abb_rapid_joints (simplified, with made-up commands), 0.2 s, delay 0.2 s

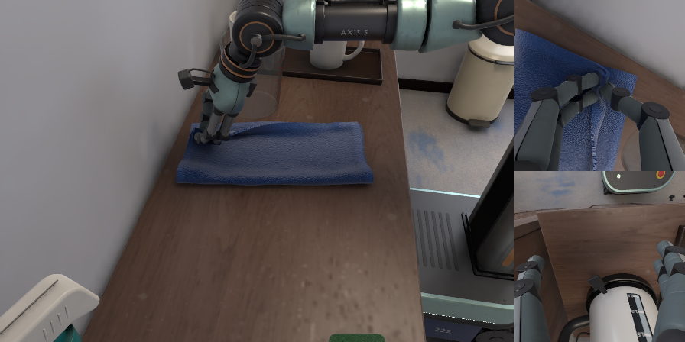R joints -14 0 124 0 -110 -90, 329 -238 906, 0 0 -100, 0 100 0, 126, tips 0 -75 146, 12 74 147, -12 74 147. L joints 23 8 63 12 -62 110, 634 299 838, 42 -4 -91, 38 -90 21, 2, tips 0 10 145, 12 -9 146, -12 -9 146. Torso joints 827. Camera 444 859 1323, 12 -70 -71, -99 -17 0
T_ROB_R: MoveAbsJ [-14.2,0.0,124.1,-0.1,-109.9,-90.0], v10, fine, tool0;
T_ROB_R: g_MoveTo 126.1;
T_ROB_R: Set_thumb [0.0,-74.9,145.6];
T_ROB_R: Set_index [11.5,73.6,146.7];
T_ROB_R: Set_middle [-11.5,73.6,146.7];
T_ROB_L: MoveAbsJ [23.1,8.3,63.4,12.0,-62.2,110.2], v10, fine, tool0;
T_ROB_L: g_MoveTo 1.6;
T_ROB_L: Set_thumb [0.0,9.8,144.6];
T_ROB_L: Set_index [11.5,-9.1,146.1];
T_ROB_L: Set_middle [-11.5,-8.6,146.1];
Set_torso [827.3];

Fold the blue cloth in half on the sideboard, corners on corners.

T_ROB_L: MoveAbsJ [23.3,7.8,64.4,12.9,-63.1,110.6], v50, fine, tool0;
T_ROB_L: g_MoveTo 17.9;
T_ROB_L: Set_thumb [0.0,17.8,146.0];
T_ROB_L: Set_index [11.5,-16.9,147.0];
T_ROB_L: Set_middle [-11.5,-16.6,147.1];
